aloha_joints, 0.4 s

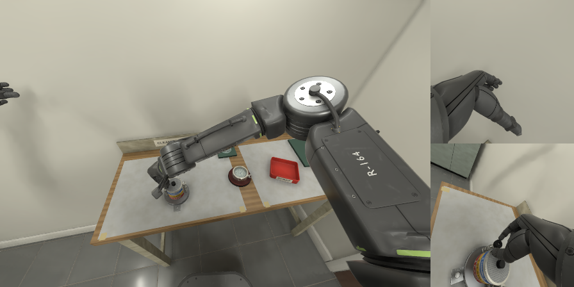R joints 106 2 -112 106 63 -42 64, 398 169 83, 1 0 -100, 53 85 0, 11, tips 13 23 104, 13 55 105, 6 37 60, -8 34 54, -18 34 48. L joints 143 105 -114 108 -103 42 -89, 500 502 366, 79 -58 -22, -58 -81 3, 81, tips 13 10 103, 18 -89 104, 3 -90 105, -11 -90 102, -24 -88 86. Torso joints 684. Base. Camera 135 0 518, 72 -3 -69, -3 -100 0
[2.494, 1.836, -1.982, 1.881, -1.792, 0.734, -1.546, 1.00, 0.013, 0.010, 0.103, 0.018, -0.089, 0.104, 0.003, -0.090, 0.105, -0.011, -0.090, 0.102, -0.024, -0.088, 0.086, 1.842, 0.027, -1.952, 1.848, 1.106, -0.732, 1.110, 0.13, 0.013, 0.023, 0.104, 0.013, 0.055, 0.105, 0.006, 0.037, 0.060, -0.008, 0.034, 0.054, -0.018, 0.034, 0.048, 0.684, 0.000, 0.000, 0.000]

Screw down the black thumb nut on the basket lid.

[2.493, 1.836, -1.982, 1.881, -1.792, 0.734, -1.546, 1.00, 0.013, 0.010, 0.103, 0.018, -0.089, 0.104, 0.003, -0.089, 0.105, -0.011, -0.090, 0.102, -0.024, -0.088, 0.086, 1.842, 0.026, -1.952, 1.848, 1.107, -0.732, 1.110, 0.01, 0.002, 0.031, 0.104, 0.025, 0.048, 0.105, 0.006, 0.037, 0.060, -0.008, 0.034, 0.055, -0.017, 0.034, 0.047, 0.684, 0.000, 0.000, 0.000]
